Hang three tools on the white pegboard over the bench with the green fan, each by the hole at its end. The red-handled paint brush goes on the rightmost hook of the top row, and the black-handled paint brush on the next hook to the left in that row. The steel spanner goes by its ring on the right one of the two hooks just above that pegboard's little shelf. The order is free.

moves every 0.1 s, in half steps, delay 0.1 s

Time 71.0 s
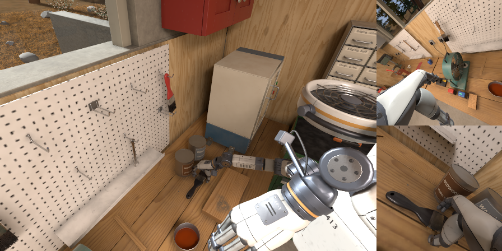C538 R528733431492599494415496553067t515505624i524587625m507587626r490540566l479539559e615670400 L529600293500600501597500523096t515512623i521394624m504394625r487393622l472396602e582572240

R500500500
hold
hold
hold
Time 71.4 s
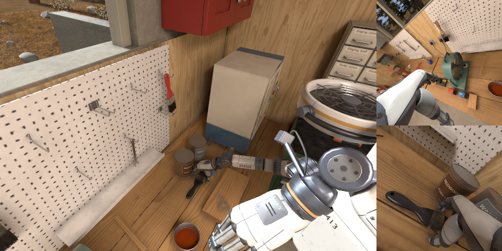C538 R528733431492599494415496553067t515506624i524587625m507587626r490540566l479539559e615670400 L529600293500600501597500523096t515512623i521394624m504394625r487393622l472396602e582572240

hold
hold
Rt500503500i500496500m500496500
Rt500505500i500495500m500495500
Ri500495500m500495500
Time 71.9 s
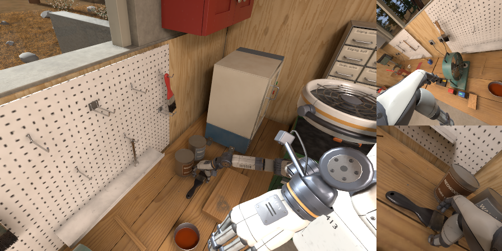C538 R528733431492599494415496553061t515508624i524584625m507584626r490540566l479539559e615670400 L529600293500600501597500524096t515512623i521394624m504394625r487393622l472396602e582572240

Rt500505500i500495500m500494500
Rt500504500i500495500m500494500
Rt500504500i500495500m500494499
Rt500504500i500495500m500494499
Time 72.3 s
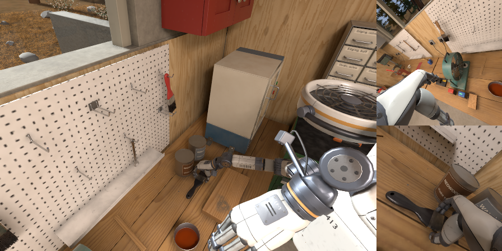C538 R528733431492599494415496553050t515512624i524578625m507577626r490540566l479539559e615670400 L529600293500600501597500523096t515512623i521394624m504394625r487393622l472396602e582572240

Rt500504500i500495500m500494500
Rt500499500i500495500m499500500
Rt501509499m499496499r500500499
Rt502522496i499492498m499491497r500500497l500500498
Rt503534492i498487497m500486495
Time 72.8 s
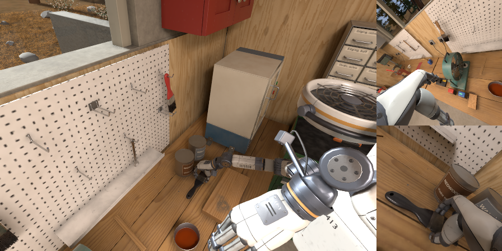C538 R528733431492599494415496553047t515513624i524575626m506575625r490540566l479539559e615670400 L529600293500600501597500523096t515512623i521394624m504394625r487393622l472396602e582572240

Ri498485496m500485495r500500497l501500497
Rt502533492i498483496m500483495r500500497
Rl501501498
Rr500500497l500500498
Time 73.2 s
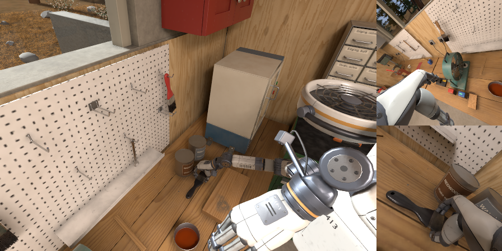C538 R528733431492599494415496553045t515514624i523574625m507574625r490540561l479540555e615670400 L529600293500600501597500523096t515512623i521394624m504394625r487393622l472396602e582572240

hold
Rm499484495r500501497l500500498
R501496498
R503490500r500501498l500501498
R504480498
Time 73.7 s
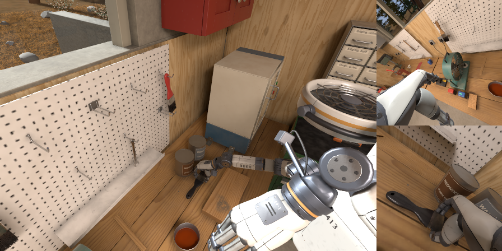C538 R528732431492599494415496553045t515514624i523574625m506574625r490541558l478540553e615669400 L529600293500600501597500523096t515512623i521394624m504394625r487393622l472396602e582572240

R505468494
R508454486t502533492r500501499l500501499
R508442478500500503500
R501432467502500507500
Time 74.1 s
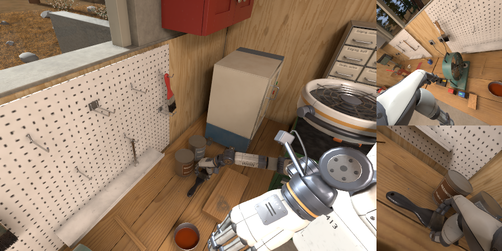C538 R530723428491599494415495553045t515514624i523574625m506574625r490541557l478541552e619668400 L529600293500600501597500523096t515512623i521394624m504394625r487393622l472396602e582572240

R491424460503498512500r500501499l500501499
R478420454507498521500
R466420450509498527500
R457418448509498530500
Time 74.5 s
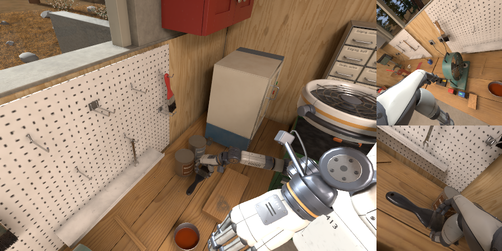C538 R525706418476597499416480551045t514514624i523574625m506574625r490542556l478542551e623669396 L529600293500600501597500523096t515512623i521394624m504394625r487393622l472396602e582572240

R458418451506498531500
R458414453506498531500
R458410459506500531500
R461408466504502527500
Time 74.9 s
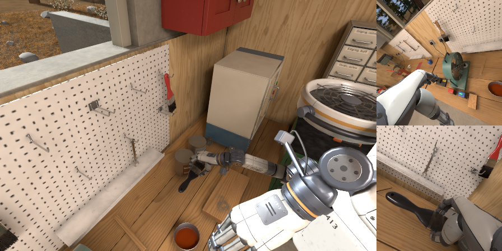C538 R514684407453588504424457549045t514514624i523574625m506574625r490542556l478542551e620675391 L529600293500600501597500523096t515512623i521394624m504394625r487393622l472396602e582572240

R463406470503502525500
R466404478501504524500
R468400485501506524500
R471398495499508520500e436496523
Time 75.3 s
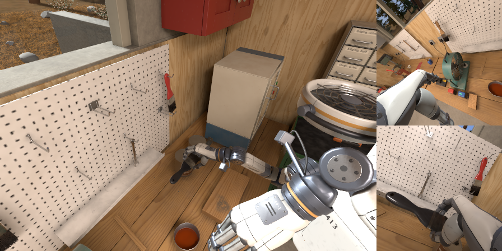C538 R507665403440580507433445551045t514514624i523574625m506574625r490542556l478542551e609678391 L529600293500600501597500523096t515512623i521394624m504394625r487393622l472396602e582572240

R476394501499510517500e427486534
R481396511497512513500e423476538
R483396517496514512500e421464542
R487396526495516509500e423446546
